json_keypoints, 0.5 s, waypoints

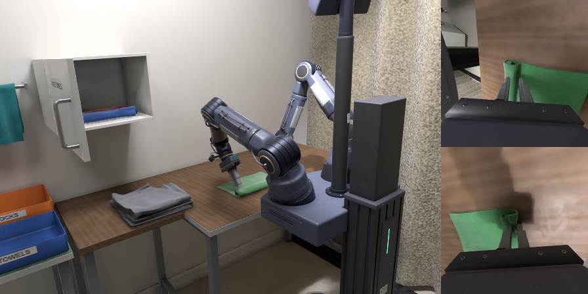R 423 -138 22, 18 1 -98, -98 -2 -18, 11. L 463 84 54, -54 -1 -84, 84 2 -54, 19. Base. Camera -718 958 665, 80 -53 -28, -57 -82 -6
{"right": {"points": [401.0, -139.0, 139.8, 438.3, -137.9, 24.7, 407.7, -138.7, 18.9]}, "left": {"points": [528.0, 85.6, 154.5, 478.9, 84.3, 43.3, 446.5, 83.5, 64.4]}, "base": [0.0, 0.0, 0.000]}

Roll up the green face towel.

{"right": {"points": [400.8, -139.2, 137.3, 436.5, -138.2, 21.8, 407.8, -138.9, 16.6]}, "left": {"points": [475.4, 83.3, 181.0, 471.2, 83.8, 58.8, 424.9, 82.7, 69.6]}, "base": [-0.1, 0.3, 0.000]}
